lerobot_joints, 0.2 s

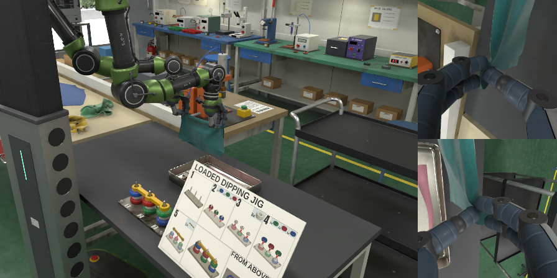R joints 23 -1 101 -3 -107 -21, 488 -373 221, 54 -2 -84, 84 -4 54, 0, tips 0 -17 143, 12 -4 144, -12 3 144. L joints -48 23 70 5 -98 45, 497 -169 221, 54 -2 -84, -84 4 -54, 0, tips 0 4 144, 12 -8 147, -12 -13 145. Torso joints 840. Base. Camera -790 -1164 814, 76 51 -41, 56 -83 2
{"right_j1.pos": 23.3, "right_j2.pos": -1.0, "right_j3.pos": 101.0, "right_j4.pos": -2.7, "right_j5.pos": -106.5, "right_j6.pos": -21.3, "right_grip.pos": 0, "right_thumb_x.pos": 0.0, "right_thumb_y.pos": -16.7, "right_thumb_z.pos": 143.1, "right_index_x.pos": 11.5, "right_index_y.pos": -3.8, "right_index_z.pos": 144.4, "right_middle_x.pos": -11.5, "right_middle_y.pos": 3.1, "right_middle_z.pos": 144.1, "left_j1.pos": -47.6, "left_j2.pos": 22.8, "left_j3.pos": 69.6, "left_j4.pos": 4.9, "left_j5.pos": -97.5, "left_j6.pos": 45.4, "left_grip.pos": 0, "left_thumb_x.pos": 0.0, "left_thumb_y.pos": 3.5, "left_thumb_z.pos": 143.8, "left_index_x.pos": 11.5, "left_index_y.pos": -8.1, "left_index_z.pos": 146.7, "left_middle_x.pos": -11.5, "left_middle_y.pos": -13.4, "left_middle_z.pos": 144.9, "t1.pos": 840.1, "forward.pos": 0.0, "left.pos": 0.0, "turn_left.pos": 0.0}

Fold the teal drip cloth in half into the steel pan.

{"right_j1.pos": 23.6, "right_j2.pos": -1.0, "right_j3.pos": 100.8, "right_j4.pos": -2.6, "right_j5.pos": -106.4, "right_j6.pos": -21.6, "right_grip.pos": 0, "right_thumb_x.pos": 0.0, "right_thumb_y.pos": -15.5, "right_thumb_z.pos": 142.4, "right_index_x.pos": 11.5, "right_index_y.pos": -6.1, "right_index_z.pos": 143.2, "right_middle_x.pos": -11.5, "right_middle_y.pos": 3.4, "right_middle_z.pos": 144.1, "left_j1.pos": -47.8, "left_j2.pos": 23.0, "left_j3.pos": 69.3, "left_j4.pos": 4.8, "left_j5.pos": -97.5, "left_j6.pos": 45.6, "left_grip.pos": 0, "left_thumb_x.pos": 0.0, "left_thumb_y.pos": -0.7, "left_thumb_z.pos": 141.9, "left_index_x.pos": 11.5, "left_index_y.pos": -0.9, "left_index_z.pos": 144.0, "left_middle_x.pos": -11.5, "left_middle_y.pos": -11.9, "left_middle_z.pos": 144.3, "t1.pos": 840.1, "forward.pos": -1.0, "left.pos": -4.4, "turn_left.pos": -0.2}
